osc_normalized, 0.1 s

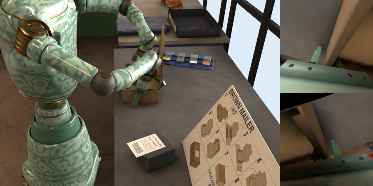R 453 -115 19, -32 -10 -94, 3 -99 10, 33. L 429 138 19, -34 7 -94, 5 -100 -9, 33. Base. Camera 555 -1218 794, -6 83 -55, 100 7 0

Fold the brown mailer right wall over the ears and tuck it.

[-0.011, 0.016, 0.028, 0.045, -0.201, 0.010, 0.39, -0.008, -0.005, 0.028, -0.035, -0.205, -0.004, 0.39, 0.000, 0.000, 0.000]
